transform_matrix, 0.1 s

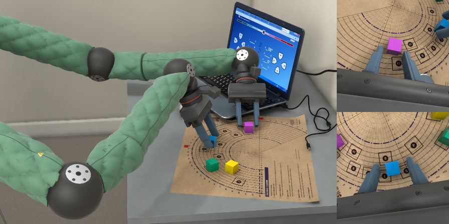R 880 -71 25, 42 -19 -89, -42 -91 0, 54. L 1003 20 18, -8 -75 -66, -99 10 0, 39. Camera 682 -1348 788, 5 88 -47, 100 -7 -2
right matrix: 0.807 -0.416 0.418 0.880 -0.368 -0.909 -0.194 -0.071 0.461 0.003 -0.887 0.025; gripper: 0.054
left matrix: -0.067 -0.995 -0.079 1.003 -0.653 0.104 -0.750 0.020 0.754 0.002 -0.656 0.018; gripper: 0.039

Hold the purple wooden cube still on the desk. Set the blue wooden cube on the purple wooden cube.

right matrix: 0.807 -0.416 0.419 0.879 -0.368 -0.909 -0.194 -0.072 0.461 0.003 -0.887 0.024; gripper: 0.018
left matrix: -0.067 -0.995 -0.079 1.003 -0.653 0.104 -0.750 0.021 0.754 0.001 -0.656 0.019; gripper: 0.020
